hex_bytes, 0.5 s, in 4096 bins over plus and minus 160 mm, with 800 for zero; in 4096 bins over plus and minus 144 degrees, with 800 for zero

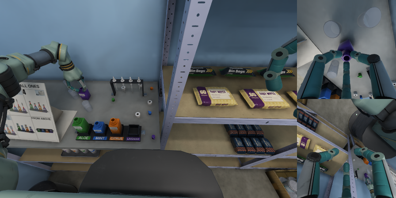R 227 129 117, 0 100 0, -100 0 -5, 45, tips 0 -31 147, 26 15 146, -26 15 146. L -414 506 519, 0 100 0, 3 0 100, 25, tips 0 20 147, 18 -11 146, -18 -11 146. Base. Camera 1444, 0 76 65, 100 0 0

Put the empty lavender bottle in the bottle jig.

7FC7FE801800800800AEC8008008008008008008008008006597565C98027FF7F2FC88007367B072387878B8DB88378C800800800
